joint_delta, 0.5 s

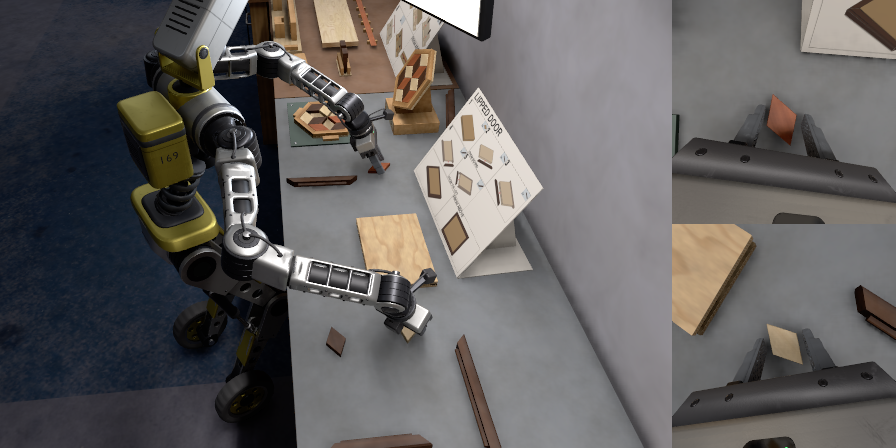R joints 96 119 -106 78 -67 68 -67, 211 -662 864, 41 14 -90, 33 -95 0, 51. L joints 85 -9 -99 66 -110 62 46, 503 -167 864, 36 -25 -90, -58 -81 0, 51. Torso joints 371. Base. Camera -359 -1220 1897, 41 60 -69, 83 -56 0

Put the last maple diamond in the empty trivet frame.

R500500500500500500500483 L500500500500500500500480 B500500500
